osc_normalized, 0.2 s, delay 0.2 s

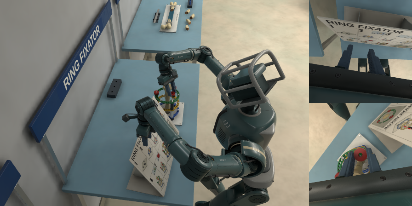R 404 -222 226, -28 20 -94, 57 82 0, 29. L 461 185 299, 0 0 -100, -16 -99 -1, 36. Base. Camera 270 914 1245, 15 -71 -69, -98 -18 -3

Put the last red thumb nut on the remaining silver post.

[0.005, -0.002, -0.100, 0.000, 0.000, 0.000, 0.99, 0.000, 0.000, 0.000, 0.000, 0.000, 0.000, 0.35, 0.000, 0.000, 0.000]
